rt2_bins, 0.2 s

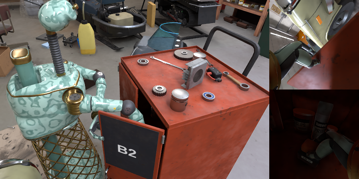R 466 -312 601, 18 53 -83, 97 -24 5, 35, tips 13 17 104, 17 67 109, 3 63 106. L 146 -319 813, 29 -96 0, 96 29 0, 7, tips 12 -27 104, 18 -46 106, 5 -47 105. Camera -5 -886 1502, 38 71 -59, 89 -46 2

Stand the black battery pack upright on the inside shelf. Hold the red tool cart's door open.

0 129 128 124 128 128 128 191 128 128 128 128 128 128 128 128 128 128 128 128 128 128 128 255 128 128 128 128 128 128 128 128 128
